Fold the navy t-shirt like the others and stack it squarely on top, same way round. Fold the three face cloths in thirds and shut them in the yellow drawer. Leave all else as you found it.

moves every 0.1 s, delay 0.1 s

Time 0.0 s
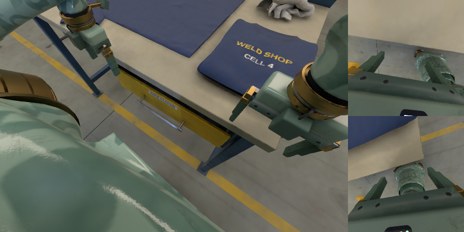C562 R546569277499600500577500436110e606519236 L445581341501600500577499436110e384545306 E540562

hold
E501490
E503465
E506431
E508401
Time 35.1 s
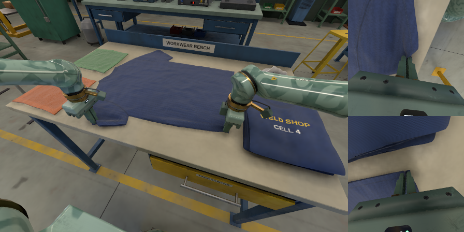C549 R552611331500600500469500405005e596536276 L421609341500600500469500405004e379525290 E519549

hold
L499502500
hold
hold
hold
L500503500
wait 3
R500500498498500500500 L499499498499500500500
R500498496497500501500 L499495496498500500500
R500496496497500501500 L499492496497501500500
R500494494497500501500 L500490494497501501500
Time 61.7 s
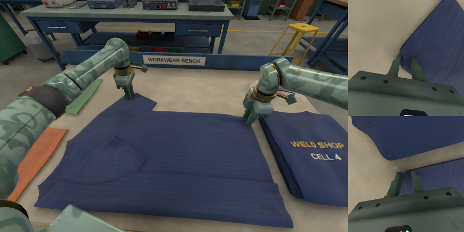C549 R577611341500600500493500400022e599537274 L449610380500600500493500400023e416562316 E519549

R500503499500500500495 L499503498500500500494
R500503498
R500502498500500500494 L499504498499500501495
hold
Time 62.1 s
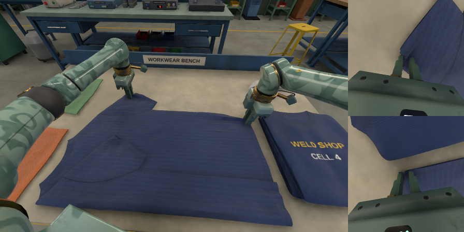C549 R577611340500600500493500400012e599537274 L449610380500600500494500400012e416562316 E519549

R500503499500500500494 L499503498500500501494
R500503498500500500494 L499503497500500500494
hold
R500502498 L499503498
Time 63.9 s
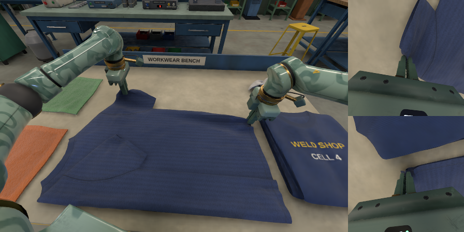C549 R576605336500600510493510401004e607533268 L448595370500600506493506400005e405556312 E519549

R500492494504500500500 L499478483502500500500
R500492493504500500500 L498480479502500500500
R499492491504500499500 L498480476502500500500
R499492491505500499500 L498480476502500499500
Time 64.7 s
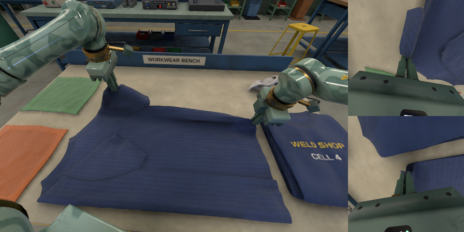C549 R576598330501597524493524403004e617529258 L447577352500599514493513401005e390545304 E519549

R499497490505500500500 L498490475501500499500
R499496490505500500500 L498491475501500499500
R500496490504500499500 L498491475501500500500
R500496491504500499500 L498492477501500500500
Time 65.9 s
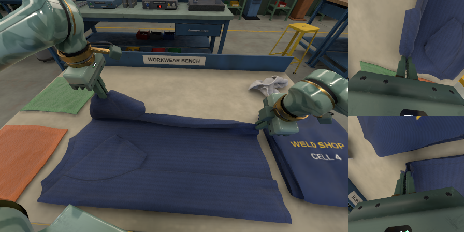C549 R575596324502594533493533406004e621528252 L446571336501599516493516402005e384540297 E519549

hold
hold
hold
hold
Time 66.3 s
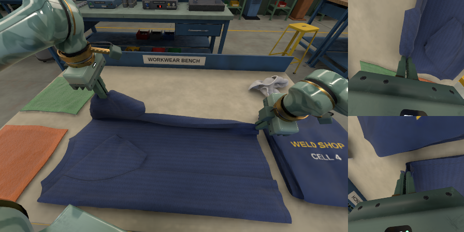C549 R575596324502594533494533406004e621528252 L446571336501599516493516402005e384540297 E519549

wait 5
R501499500 L500499500
R502499500500501500500 L501499502 B499499502
R503500501 L503499504 B497498504
R503500501500501500500 L504499506500501500500 B495498505
R504499502500501500500 L506499509501502500500 B494497507
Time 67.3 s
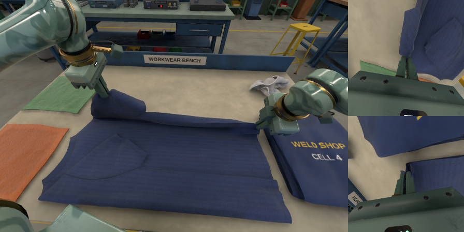C549 R576596324502594533492533406004e621528252 L447571338501599516492516402005e385540299 E519549

R505499503501502500500 L507500511501502500500 B493496509
R507500504501502500500 L508500513500502500500 B491495511
R509500503500503500500 L509499514500502500500 B490494512
R509498503500503500500 L510499515501502500500 B489494513
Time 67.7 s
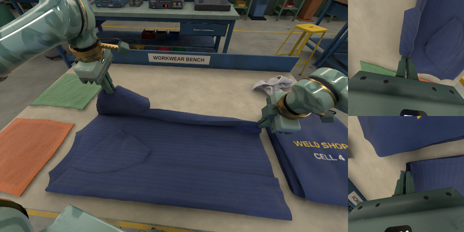C549 R579596326503594533489533406004e622529252 L450571344501599516489516402005e390542303 E519549

R510499505500503500500 L512499517501503500500 B488493514
R510499505501503500500 L512499518500503500500 B487493515
R510499505501503500500 L514499518500503500500 B487492516
R511499505500503500500 L514499519501503500500e520507514 B486492517
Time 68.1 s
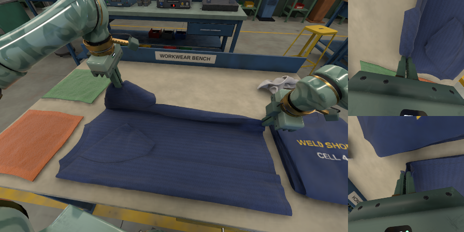C549 R584596328504594533485533407004e622529251 L456571352502599516485516403005e397543309 E519549

R512500505500503500500 L514499520501503500500 B486492517
R512500505500504499500 L515500520501504500500 B486492517
R511499504500504499500 L515499519501504500500 B486492517
R511499504501503500500 L515499518501503500500 B486492517
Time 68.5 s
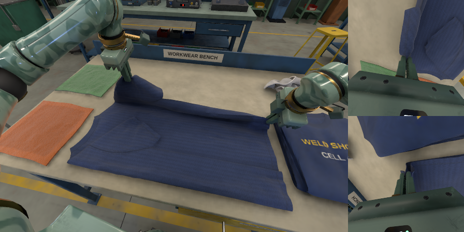C549 R589596330507594532480533408004e622529251 L462571360503599516479516404005e406545315 E519549

R511499504501503500500 L514499517501503500500 B487492516
R511499504500503500500 L514499516500503500500 B488493515
R510500503500503500500 L513499515500502500500 B489494514
R508499503 L512499514501502500500 B489494513
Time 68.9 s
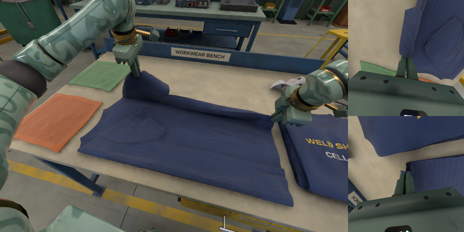C549 R594596332508594532476533409004e622530251 L468571368503599515475516404005e414546319 E519549

R508499502501502500500 L511499512501502500500 B490494512
R507499502501502500500 L510499510501502500500 B492495510
R506500502500502500500 L508499508501502500500 B493496508
R504500502 L506500507 B494497507
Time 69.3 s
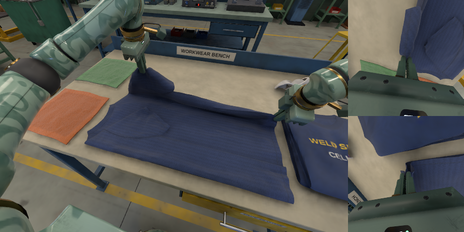C549 R597596333509594532473533410004e622530251 L473571373504599516472517405005e420546321 E519549

R503499500500501500500 L504499504500501500500 B496498505
L502499502 B498499503
L501500501
hold
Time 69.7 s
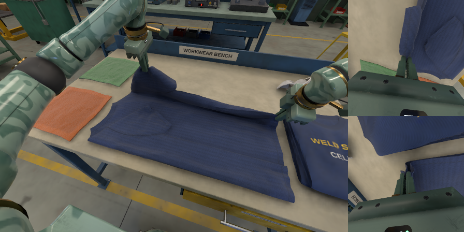C549 R598596334509594532472533410004e622530251 L474571374504599516471516406005e423546321 E519549

hold
hold
hold
hold
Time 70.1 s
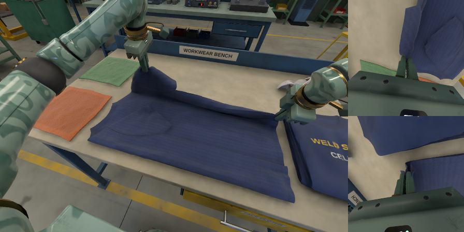C549 R598596334509594532472533410004e622530251 L474571374504599516471516406005e423546321 E519549

L499499498
R499499495502500499500 L497500487501500500500
R498499491503500499500 L494501477502500499500
R498499489504500498500 L492502471
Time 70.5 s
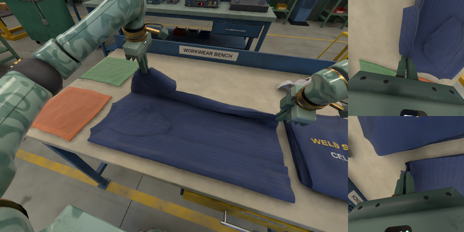C549 R597596332510594534473535410004e623530249 L473571369504598518472518406005e418546320 E519549

R498499490505500498500 L492502471501500499500
R499499491505500499500 L493502472501500499500
R498499491504500499500 L493502472501500499500
R498501491503500499500 L493506474501500499500
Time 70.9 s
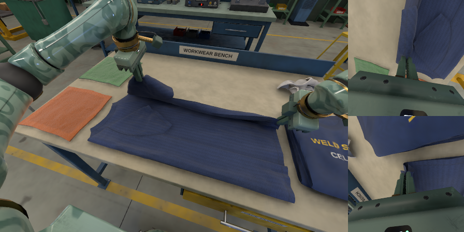C549 R596596328512591540474542413004e626530245 L470572357506598520472521406005e407547315 E519549

R498502493502500499500 L493510478
R498503494502500499500 L494512480500500499500
R498503494503500499500 L494513480501501499500e487510490
R498503493 L494513480
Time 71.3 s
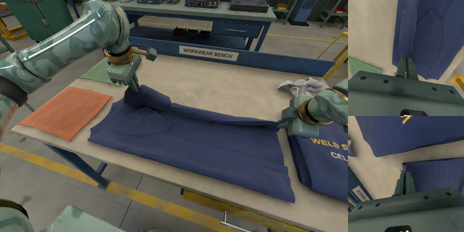C549 R596597325513590543474545414004e627531243 L467576349507597521472522407005e402548312 E519549

R498502493502500499500 L494512480501500500500
R498502493502500499500 L494511480
R498503493503500500500 L494512480
R498504494503500500500 L495514482500500500500
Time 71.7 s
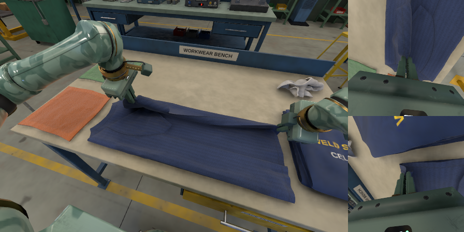C549 R595598322514588546475548416004e629532240 L464582340507597523472524407005e395552306 E519549

R498504495503500499500 L495516484
R498504495503500499500 L495517485
R498505494503500499500 L495517485
R499505494503500499500 L496516485
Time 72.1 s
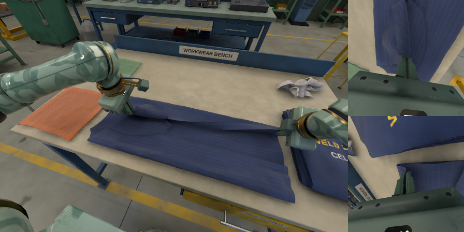C549 R594601320515585550475552418004e630534238 L462590333507597523472524407005e391554302 E519549

R499505495503500499500 L496516485
R499505496503500499500 L496517487
R499506495503500499500 L497518489
R499506495 L497518490500500499500
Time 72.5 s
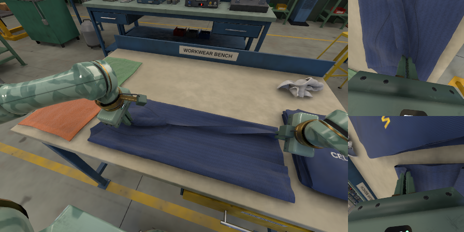C549 R594603318516583553476555420004e630535237 L461597328506597523472524407005e389556299 E519549

R499506496502500500500 L497516491
L498510494
hold
hold
